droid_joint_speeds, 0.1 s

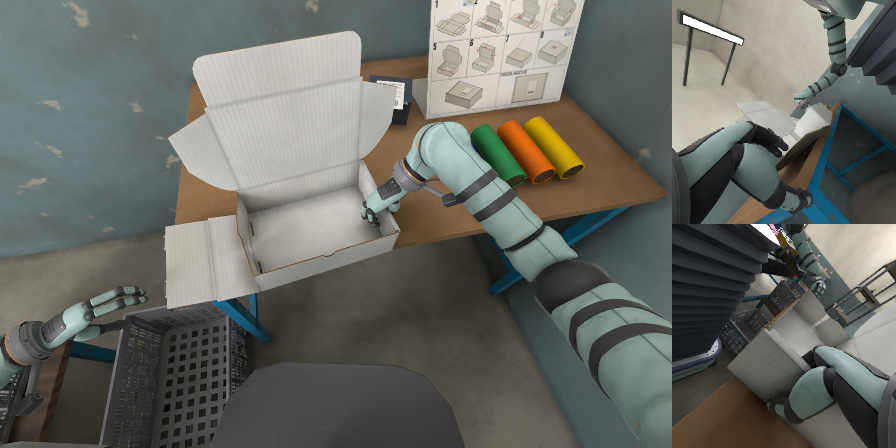R joints 47 27 -30 86 110 -109 -28, 468 -74 821, 1 -2 -100, -30 95 -2, 3, tips 12 24 104, 18 40 104, 4 41 105. L joints -30 39 22 104 158 -82 -76, 266 368 828, 43 -58 -69, -42 55 -72, 56, tips 13 -5 104, 18 -73 106, 3 -73 105. Torso joints 227. Base. Head 2 50. Camera 140 3 1336, 53 2 -85, 3 -100 0

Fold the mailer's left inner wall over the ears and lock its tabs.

[0.01, 0.00, 0.00, 0.01, 0.01, 0.00, 0.01, 1.00, 0.000, 0.000, 0.000, 0.000, 0.000, 0.000, 0.000, 0.000, 0.000, 0.20, -0.32, -0.07, -0.20, -0.11, -0.28, -0.01, 0.30, 0.000, 0.000, 0.000, 0.000, 0.000, 0.000, 0.000, 0.000, 0.000, -0.003, 0.000, 0.000, 0.00, 0.00, 0.00]
